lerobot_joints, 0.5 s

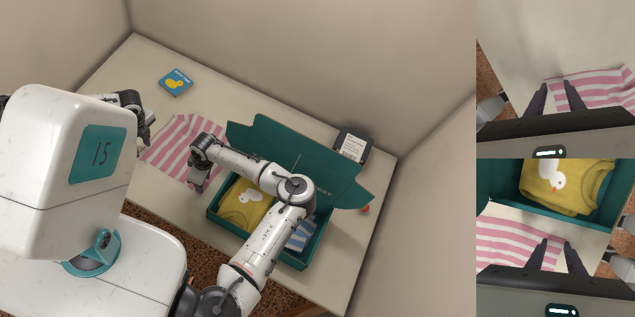R joints 87 20 -110 92 85 -69 -13, 456 -66 44, 3 0 -100, -100 6 -3, 44. L joints 76 35 -93 87 79 -78 -53, 499 176 43, 0 0 -100, 96 -28 0, 44. Torso joints 405. Base. Camera -26 -229 1179, 47 6 -88, 33 -94 11
{"right_j1.pos": 87.5, "right_j2.pos": 19.9, "right_j3.pos": -109.9, "right_j4.pos": 92.1, "right_j5.pos": 84.7, "right_j6.pos": -68.7, "right_j7.pos": -12.9, "right_grip.pos": 34, "left_j1.pos": 76.4, "left_j2.pos": 34.6, "left_j3.pos": -93.2, "left_j4.pos": 86.8, "left_j5.pos": 79.3, "left_j6.pos": -78.5, "left_j7.pos": -52.6, "left_grip.pos": 34, "t1.pos": 404.7, "forward.pos": 0.0, "left.pos": 0.0, "turn_left.pos": 0.0}

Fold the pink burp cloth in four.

{"right_j1.pos": 87.6, "right_j2.pos": 19.1, "right_j3.pos": -109.6, "right_j4.pos": 89.2, "right_j5.pos": 87.9, "right_j6.pos": -69.5, "right_j7.pos": -14.1, "right_grip.pos": 34, "left_j1.pos": 76.6, "left_j2.pos": 33.8, "left_j3.pos": -93.0, "left_j4.pos": 85.7, "left_j5.pos": 79.6, "left_j6.pos": -79.0, "left_j7.pos": -51.8, "left_grip.pos": 34, "t1.pos": 402.9, "forward.pos": 0.0, "left.pos": 0.0, "turn_left.pos": 0.0}
